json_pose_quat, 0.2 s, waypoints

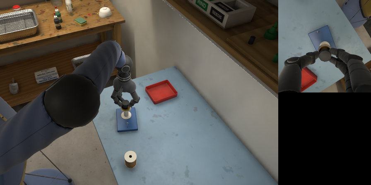R 693 129 134, 0 0 -100, -86 51 0, 28, tips 0 -27 176, 15 24 178, -15 25 178. Base. Camera 612 -593 1017, 14 66 -74, 98 -20 1
{"arm": {"position": [0.693, 0.129, 0.134], "rotation": [0.000, -0.496, 0.869, 0.002], "gripper": 0.028, "thumb": [0.000, -0.027, 0.176], "index": [0.015, 0.024, 0.178], "middle": [-0.015, 0.025, 0.178]}, "base": [0.000, 0.000, 0.000]}

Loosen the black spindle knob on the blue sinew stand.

{"arm": {"position": [0.693, 0.131, 0.135], "rotation": [0.004, -0.675, 0.738, 0.001], "gripper": 0.013, "thumb": [0.000, -0.001, 0.166], "index": [0.015, 0.003, 0.170], "middle": [-0.015, 0.005, 0.171]}}
